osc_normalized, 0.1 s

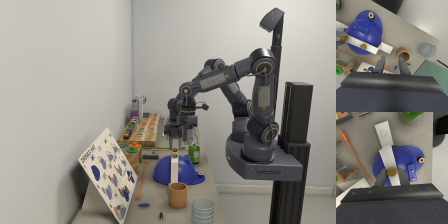R 460 73 145, 0 2 -100, -98 17 1, 34. L 406 277 254, 0 1 -100, -37 93 1, 38. Base. Camera 437 1487 648, 4 -98 -22, -100 -5 2

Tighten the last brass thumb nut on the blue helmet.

[0.000, 0.000, 0.000, 0.000, 0.000, 0.000, 0.38, 0.000, 0.000, 0.000, 0.000, 0.000, 0.000, 0.32, 0.000, 0.000, 0.000]
